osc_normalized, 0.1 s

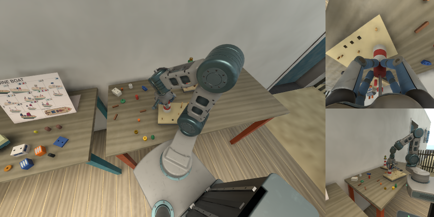R 384 -176 152, 14 -30 -94, 92 -31 24, 33, tips 0 -16 157, 16 0 157, 0 36 159, -35 0 159. Base. Head -35 54. Camera 0 121 753, 48 -34 -81, -58 -82 0

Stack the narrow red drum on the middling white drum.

[0.000, 0.000, 0.000, 0.000, 0.000, 0.000, 0.57, 0.000, 0.000, 0.000, 0.000, 0.000, 0.000, 0.000, 0.108, 0.016, -0.103, 0.000, 0.014, 0.000, 0.000, 0.000, 0.000, 0.000]
